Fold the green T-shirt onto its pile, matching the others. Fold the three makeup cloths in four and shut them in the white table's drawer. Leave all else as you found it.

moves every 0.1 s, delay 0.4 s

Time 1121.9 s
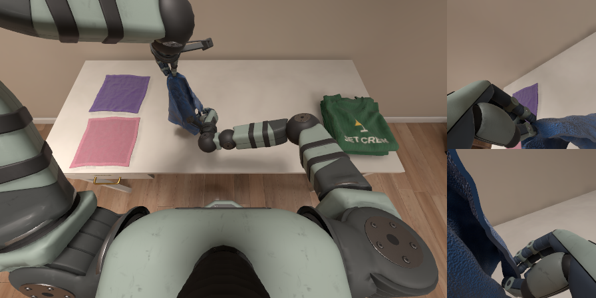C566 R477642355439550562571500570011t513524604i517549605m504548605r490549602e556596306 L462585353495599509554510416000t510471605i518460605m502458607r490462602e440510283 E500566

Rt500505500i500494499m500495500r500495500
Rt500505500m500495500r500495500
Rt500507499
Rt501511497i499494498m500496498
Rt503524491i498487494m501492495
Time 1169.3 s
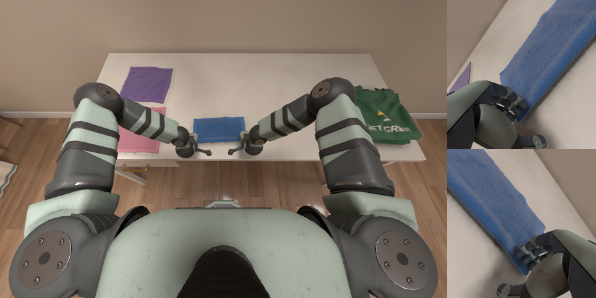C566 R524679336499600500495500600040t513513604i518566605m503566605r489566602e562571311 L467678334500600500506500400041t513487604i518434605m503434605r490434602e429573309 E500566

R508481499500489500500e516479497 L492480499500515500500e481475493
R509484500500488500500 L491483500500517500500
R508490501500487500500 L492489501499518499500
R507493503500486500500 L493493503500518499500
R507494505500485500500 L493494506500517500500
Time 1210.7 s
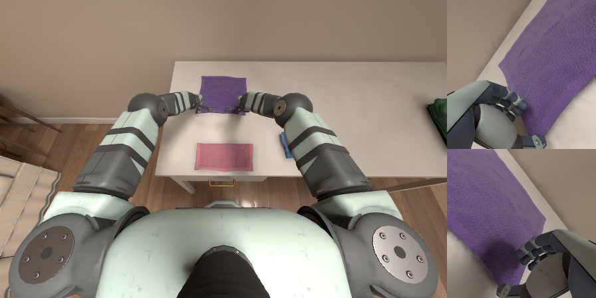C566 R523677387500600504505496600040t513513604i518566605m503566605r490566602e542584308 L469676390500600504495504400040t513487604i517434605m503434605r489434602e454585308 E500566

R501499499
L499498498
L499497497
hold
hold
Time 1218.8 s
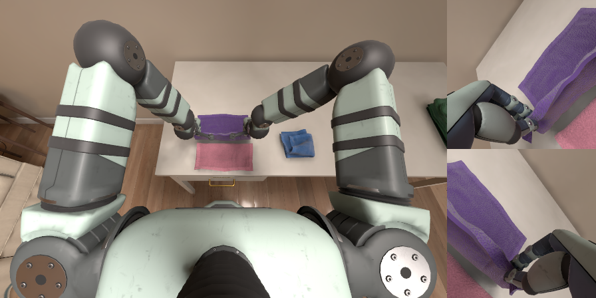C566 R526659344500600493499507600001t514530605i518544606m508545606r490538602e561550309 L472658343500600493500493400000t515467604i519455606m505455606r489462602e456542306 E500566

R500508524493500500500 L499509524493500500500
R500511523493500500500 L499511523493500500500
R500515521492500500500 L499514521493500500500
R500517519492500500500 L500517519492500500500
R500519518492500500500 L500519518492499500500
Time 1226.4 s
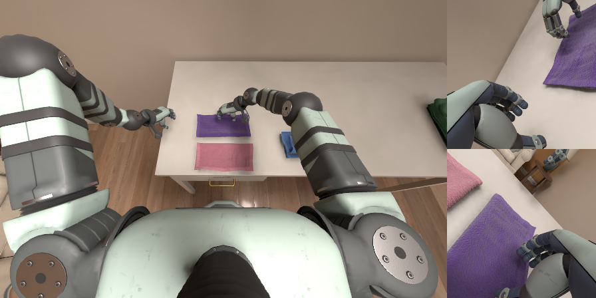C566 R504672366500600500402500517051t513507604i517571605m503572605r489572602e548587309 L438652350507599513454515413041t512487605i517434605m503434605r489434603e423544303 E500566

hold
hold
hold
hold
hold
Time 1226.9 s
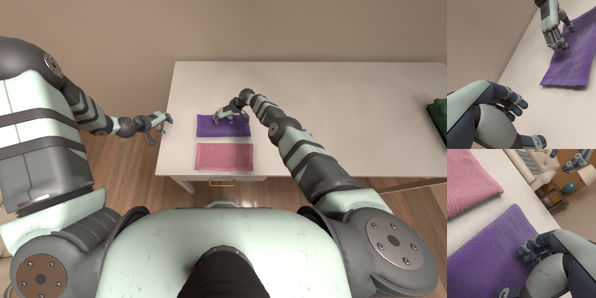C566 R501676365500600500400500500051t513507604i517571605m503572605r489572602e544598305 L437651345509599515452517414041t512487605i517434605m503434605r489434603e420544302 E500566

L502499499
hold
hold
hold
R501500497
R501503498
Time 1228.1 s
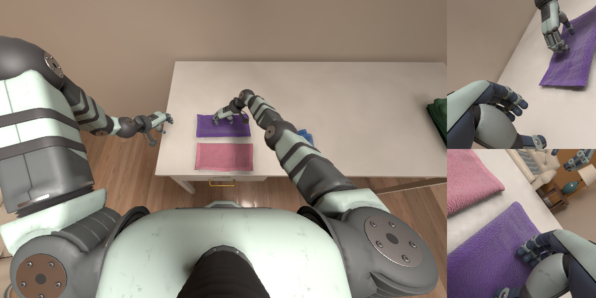C566 R501678365500600500400500500051t513507604i517571605m503572605r489572602e541600303 L438651345509599515452517414041t512487605i517434605m503434605r489434603e420544302 E500566

hold
Rt500503500i500498500m500498500r500498500
Rt500506500i500495500m500495500r500495500
Rt500506500
Rt500505500i500495500m500495500r500495500
Rt500504500i500495500m500495500r500495500
Rt500504500i500495500m500495500r500495500
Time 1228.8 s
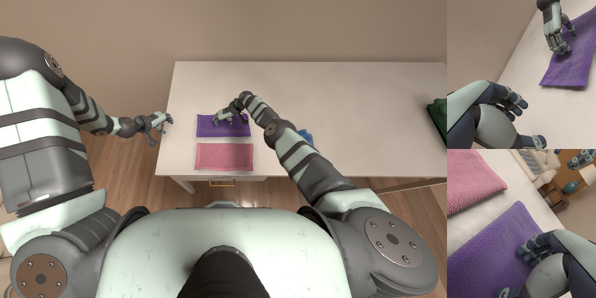C566 R501679364500600500400500500049t513508604i517570605m503571605r489571602e541600303 L438651345509599514452517414041t512487605i517434605m503434605r489434603e420544302 E500566

Rt500504500i500495500m500495500r500495500
Rt500504500i500495500m500495500r500494500
Rt500504500i500495500m500495500r500494500
Rt500504500i500495500m500495500r500494500
Rt500504500i500495500m500495500r500494500
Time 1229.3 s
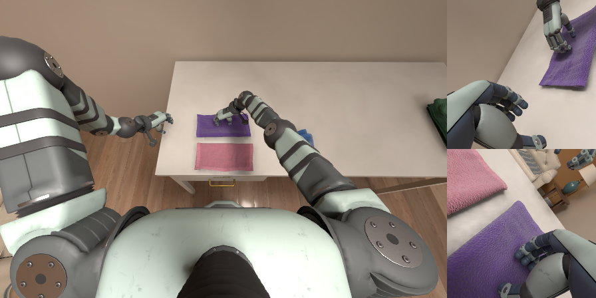C566 R501679365500600500400500500034t513516604i517562605m503563605r489563602e541600303 L438651345509599514452517414041t512487605i517434605m503434605r489434603e420544302 E500566

Rt499504500i500495500m500495500r500494500
Rt499504500i500495500m500495500r500494500
Rt500504500i500495500m500495500r500494500
Rt500504500i500495500m500495500r500494500
Rt500505500i500495500m500495500r500494500
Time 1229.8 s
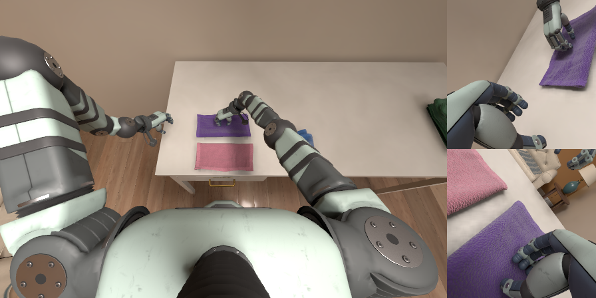C566 R501679364500600500400500500021t513521604i517555605m503555605r489554602e541600303 L438651345509599514452517414041t512487605i517434605m503434605r489434603e420544302 E500566

Rt500505500i500494500m500495500r500494500
Rt500505500i500494500m500495500
Rt500505500i500495500m500494500
Rt500505500
Rt500505500
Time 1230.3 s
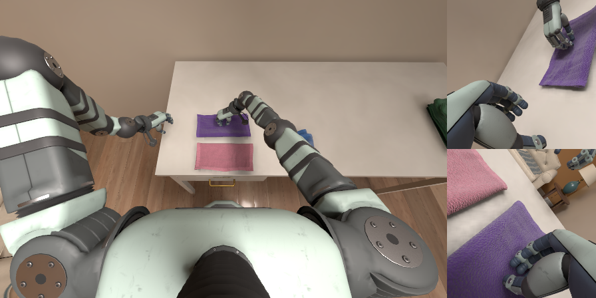C566 R501679364500600500400500500008t513527604i517548606m503548605r489545603e541600303 L438651345509599514452517414041t512487605i517434605m503434605r489434603e420544302 E500566

Rt500504500i500498500
Rt501509497i500494498m500498499
Rt502517492i499489495m501495497
Rt501510496i499493497m501497498
Rt501502499i500497499m500500499
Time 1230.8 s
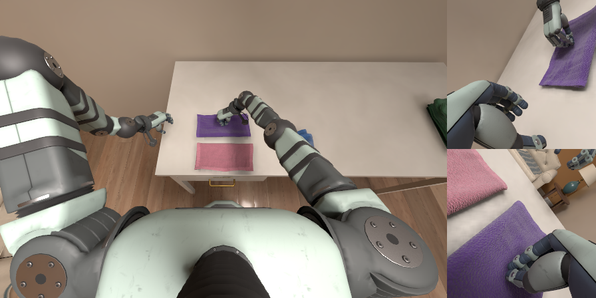C566 R501679364500600500400500500000t513533605i517543606m503542606r489542603e541600303 L438651345509599514452517414041t512487605i517434605m503434605r489434603e420544302 E500566

Rt501501499
hold
Ri500497499m500499500
Re503497503
R502497496e509492508 L501498499
Re511490509 Le499501498
R501497497e510492508 Le499502496
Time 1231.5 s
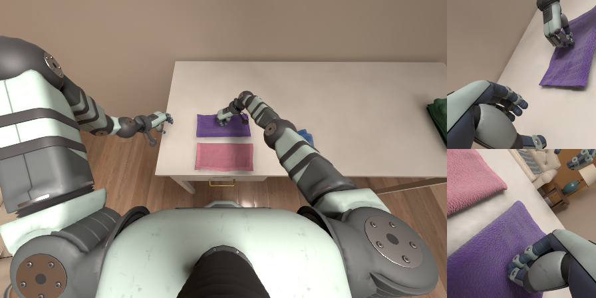C566 R501679364500600500400500500000t512535604i518542606m503541604r489542603e541600303 L438651345509599514452517414041t512487605i517434605m503434605r489434603e420544302 E500566

Re510495508 Le502503496
Re510497507 Le503503495
Re509499506 Le504503494
Re508500505 Le504503494
Re506502504 Le504504493
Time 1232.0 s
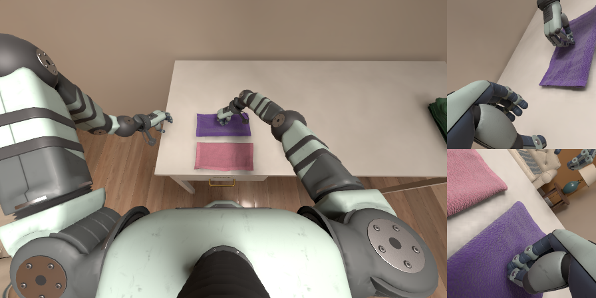C566 R501675364500600500400500500000t512535604i518542606m503541605r489542603e547591308 L438648345509599514452517414041t512487605i517434605m503434605r489434603e420541300 E500566

Re505503503 Le504504493
Rt501504500i499497499e504504502 Le505505493
Re504505502 Le505505492
Re503505501 L501499499e504505493
Re502505501 Le504505494
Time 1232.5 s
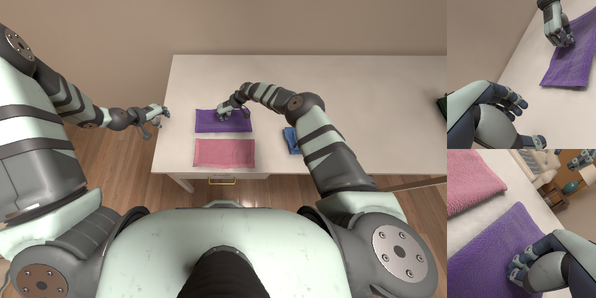C566 R501665364500600500400500500000t512535604i518542606m503541605r489542603e552579311 L437637345509599515452517414041t512487605i517434605m503434605r489434603e422532296 E500566

R501499498t500502499i500497499e501505500 Le503505496
Re500505500 L501500499e502505497
R501500499 Le502504499
R501500499t500503499
hold
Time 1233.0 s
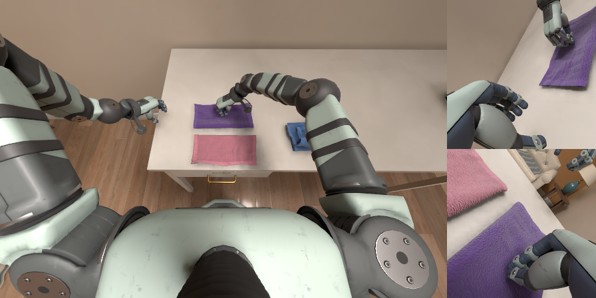C566 R501655364500600500400500500000t512535605i518543606m503541605r489542603e555571312 L437628345509599515452517414041t512487605i517434605m503434605r489434603e424524292 E500566

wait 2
Rt500499500i500502501m500504501r500504500
Rt500486501i501515502m500515502r499516501
Rt500475500i501526500m499524501r500526501
Rt501475500i500527499m500524500r500525499
hold
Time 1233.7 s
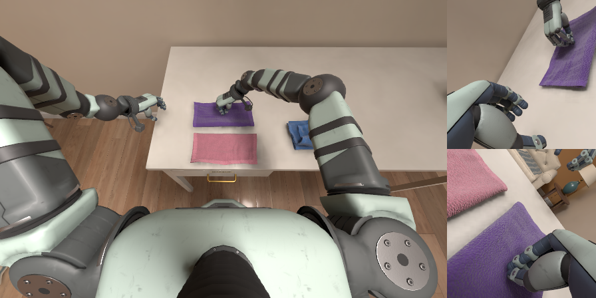C566 R501653364500600500400500500000t512535604i518542606m503541605r489542603e555569312 L437626345509599514452517414041t512487605i517434605m503434605r489434603e424522291 E500566

Ri499509498m501510499r501508499
hold
hold
Rt500499500m500501500
hold
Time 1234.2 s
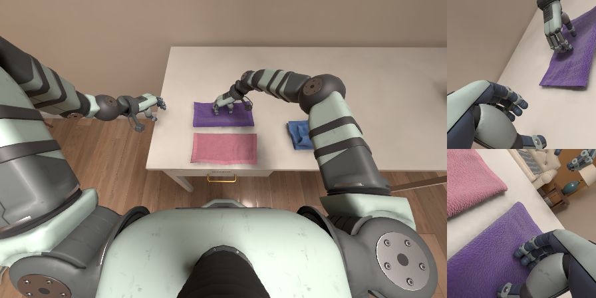C566 R501653364500600500400500500047t513509605i518570606m503568606r489570602e555569312 L437626345509599515452517414041t512487605i517434605m503434605r489434603e424522291 E500566

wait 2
R500501499
R500503499
R500506499500499501500
R500508499
R500507498
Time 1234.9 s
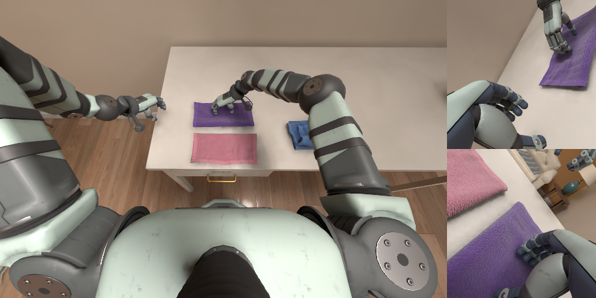C566 R501654364500600500400500500052t513507605i518572605m504572605r490572603e555569312 L437626345509599515452517414041t512487605i517434605m503434605r489434603e424522291 E500566

R500505498
hold
Rt499501500
Rt499502500
Ri500501500m499502500
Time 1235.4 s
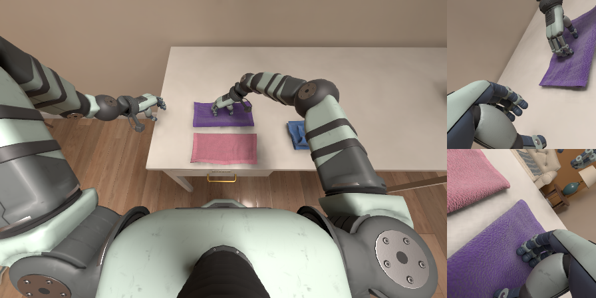C566 R500656365499600500400499499052t513506604i518571605m504571605r490572603e554573312 L437626345508599515452517414041t512487605i517434605m503434605r489434603e424523292 E500566

R501504498t499503500i500498500m500499500r500499500
Rt500506500i500495500m500495500r500496500
hold
Ri500495500r500495500
Ri500495500m500495500r500495500
Rt500505500i500495500r500495500
Rt500505500i500495500m500495500r500495500
Rt500506500i500495500m500496500r500494500
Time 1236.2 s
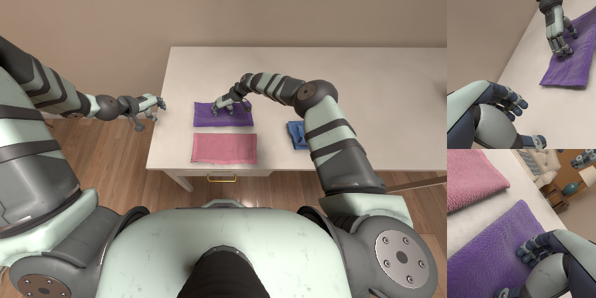C566 R500656365499600500400499499047t513508604i518567605m504567605r490569603e554573312 L437626345509599515452517414041t512487605i517434605m503434605r489434603e424523292 E500566

Ri500495500m500496500r500494500
Ri500495500m500496500r500494500
Rt500506500i500495500m500496500r500494500
Ri500495500m500496500r500494499
Rt500506500i500495500m500496500r500494499
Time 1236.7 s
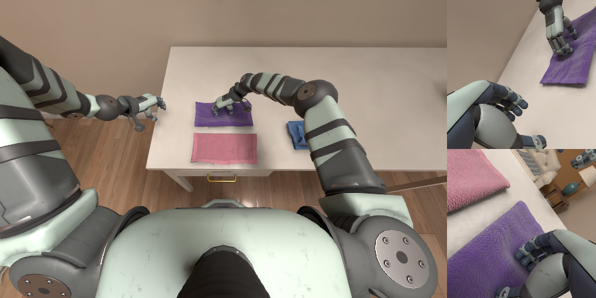C566 R500656365499600501400499499040t513510604i518562605m504562605r490561603e554573312 L437626345509599515452517414041t512487605i517434605m503434605r489434603e424523292 E500566

Rt500506500i500494500m500496501r500494500
Rt500506500i500494500m500496501
Rt500507500i500494500m500496501r500495500
Rt500507500i500493500m500495500r500494500
Rt500507500i500493500m500495500r500494500
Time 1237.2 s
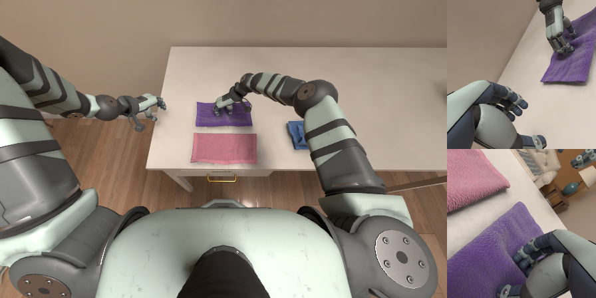C566 R500656365499600501400499499031t512512605i518556606m504556605r490553602e554573312 L437626345509599515452517414041t512487605i517434605m503434605r489434603e424523292 E500566

Rt500508500i500492500m500495500r500494500
Rt500508500i500492499m500495500r500494499
Rt500509499i500491498m500495500r500494499
Rt501509500i500491498m500495500r500494499
Rt501504499m500495500
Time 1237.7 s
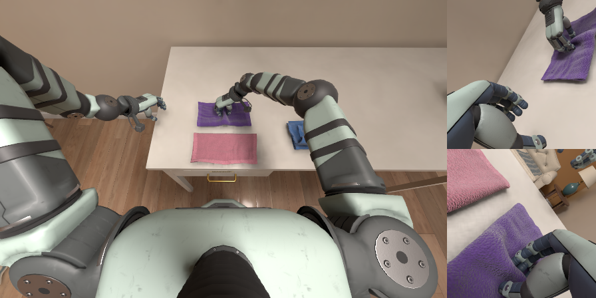C566 R500656365499600501400499499019t512518605i518549607m504550605r490545603e554573312 L437626345509599515452517414041t512487605i517434605m503434605r489434603e424523292 E500566

Ri500496499m500495500
Ri499500500m500494500
Rm500494499
Rt502519496i499491497m500497498
Rt503531490i498484492m500495495
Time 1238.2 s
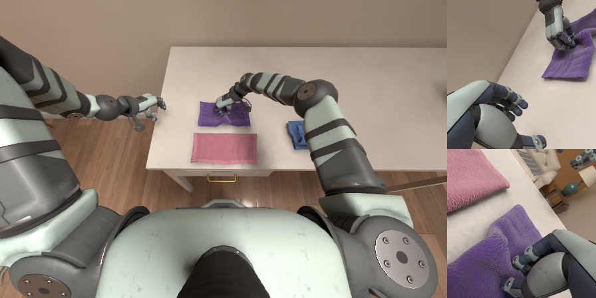C566 R500656365499600501400499499010t512519605i518541605m504544606r489539602e554573312 L437626345509599515452517414041t512487605i517434605m503434605r489434603e424523292 E500566

Rt505539483i497479488m501492494
Rt505538483m501491495
hold
Rr500499500
hold
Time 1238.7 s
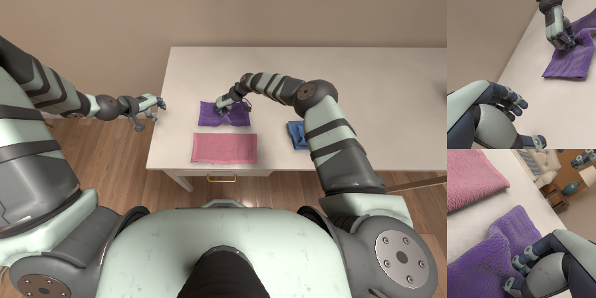C566 R500656365499600501400499499006t512522605i518540605m504542605r489539602e553573312 L437626345508599515452517414041t512487605i517434605m503434605r489434603e424523292 E500566

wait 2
R501503497
R501499497
R501492497
R501483498
R501475498
R501471498
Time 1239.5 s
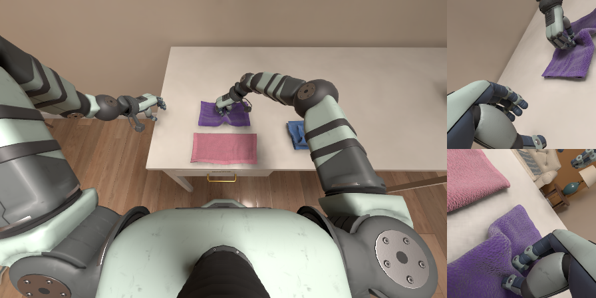C566 R500656365500600500400500499006t513523605i518541605m507541605r489539603e554572312 L437626345509599515452517414041t512487605i517434605m503434605r489434603e424523291 E500566

R501471498
R501472498
R501473498
R501473498
R502473498
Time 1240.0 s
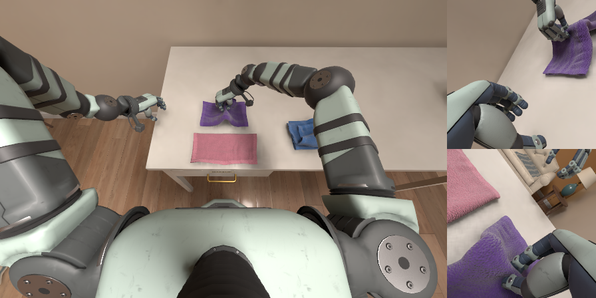C566 R500644364499600500400499499006t513523605i518541605m507542605r489539603e557562312 L437626345509599515452517414041t512487605i517434605m503434605r489434603e424522291 E500566

R502473497
R502472497
R502472497
R501474497
R501479497
